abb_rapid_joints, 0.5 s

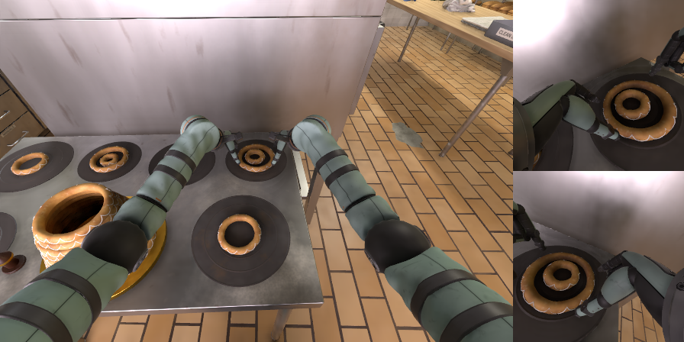R joints 70 12 -14 50 42 -67 56, 744 -59 37, 6 41 -91, 99 -12 1, 51, tips 13 -5 105, 13 80 106, 6 36 62. L joints 69 12 -13 51 43 -67 56, 743 63 36, 5 -40 -91, -99 -12 0, 41, tips 13 -3 106, 13 -74 108, 5 -38 53. Torso joints 163. Base. Head 0 33. Camera 205 0 517, 69 0 -72, 0 -100 0
T_ROB_R: MoveAbsJ [69.7,11.9,-13.7,50.2,42.4,-66.8,56.0], vmax, fine, tool0;
T_ROB_R: g_MoveTo 50.5;
T_ROB_R: Set_thumb [12.6,-4.8,104.6];
T_ROB_R: Set_index [12.9,80.2,106.4];
T_ROB_R: Set_middle [5.5,36.4,62.0];
T_ROB_L: MoveAbsJ [69.3,12.2,-13.3,50.6,42.7,-67.5,55.7], vmax, fine, tool0;
T_ROB_L: g_MoveTo 40.8;
T_ROB_L: Set_thumb [12.8,-2.6,106.4];
T_ROB_L: Set_index [12.8,-74.3,107.6];
T_ROB_L: Set_middle [5.2,-37.6,52.9];
Set_torso [163.2];
Set_base [0.0,0.0,0.0];
Set_head [0.0,32.9];

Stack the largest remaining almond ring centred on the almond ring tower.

T_ROB_R: MoveAbsJ [70.4,10.7,-14.6,44.3,41.0,-60.7,53.1], vmax, fine, tool0;
T_ROB_R: g_MoveTo 51.1;
T_ROB_R: Set_thumb [12.5,-4.7,104.6];
T_ROB_R: Set_index [12.8,83.9,105.0];
T_ROB_R: Set_middle [5.5,36.4,62.1];
T_ROB_L: MoveAbsJ [70.1,10.9,-14.4,44.5,40.9,-60.7,52.7], vmax, fine, tool0;
T_ROB_L: g_MoveTo 40.1;
T_ROB_L: Set_thumb [12.9,-2.3,106.2];
T_ROB_L: Set_index [12.7,-75.3,107.4];
T_ROB_L: Set_middle [5.2,-37.2,53.2];
Set_base [0.0,0.1,0.0];
